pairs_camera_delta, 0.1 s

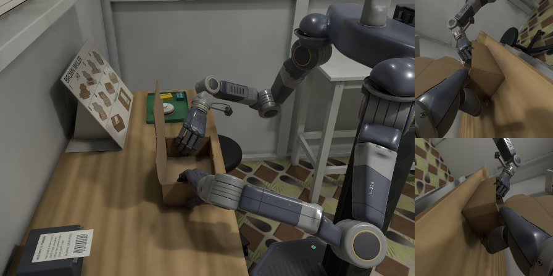R -70 44 1171, -49 84 24, 15 35 -92, 4, tips 12 40 119, 21 58 123, 4 60 122, -13 60 121, -27 63 109. L -47 168 978, -49 62 62, -2 70 -71, 16, tips 11 -32 122, 21 -62 124, 4 -64 124, -12 -66 121, -28 -68 109. Base. Camera 678, 0 -85 -53

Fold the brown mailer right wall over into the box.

R: position x=-4 y=+15 z=+5 rotation rx=+0.7 ry=+0.1 rz=-0.2 grip=-4 thumb thumb_x=+6 thumb_y=+13 thumb_z=-4 index index_x=+0 index_y=-9 index_z=-3 middle middle_x=+0 middle_y=-1 middle_z=+0 ring ring_x=+1 ring_y=-2 ring_z=-1 little little_x=+0 little_y=+0 little_z=+0 | L: position x=-4 y=+7 z=+3 rotation rx=-0.2 ry=+0.0 rz=+1.8 grip=+24 thumb thumb_x=+4 thumb_y=+14 thumb_z=+2 index index_x=+0 index_y=-10 index_z=+1 middle middle_x=+0 middle_y=-9 middle_z=+1 ring ring_x=+0 ring_y=-8 ring_z=+0 little little_x=+0 little_y=-9 little_z=+0 | base forward=+0 left=+0 turn_left=+0.0
